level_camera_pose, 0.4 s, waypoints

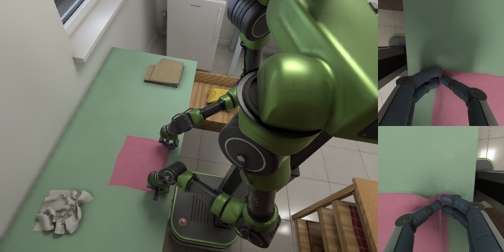R -8 1034 593, 2 100 -1, 99 -2 -13, 0, tips 0 -7 142, 12 7 144, -12 8 144. L -44 1035 354, 2 100 0, -99 1 14, 0, tips 0 7 141, 12 -9 143, -12 -8 143. Base. Camera 1190, 8 82 57, 100 -9 0
R498759398502600499599498487000t500500500i500500500m500500500 L489759339502600500401501514000t500500500i500500500m500500500 B500500500

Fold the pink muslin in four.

R498759398502600499599498486000t500505499i500495499m500493499 L489759338500600500401500514000t500495498i500505500m500506500 B500501500
